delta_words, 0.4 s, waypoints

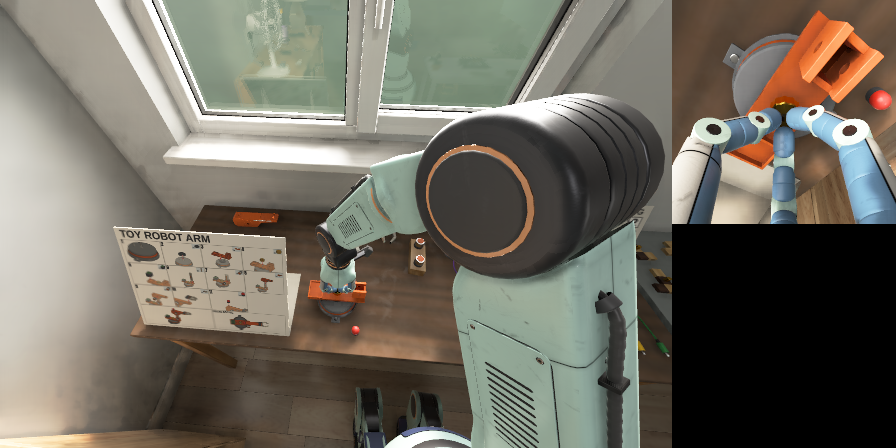R 4 643 290, -1 100 1, 1 1 -100, 6, tips 0 -11 146, 10 5 147, -9 5 146. Base. Camera 724, 0 78 63, 100 0 0

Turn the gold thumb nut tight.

R down 6 ccw 15 open 1t500500501i500501500m500500500 B500500500
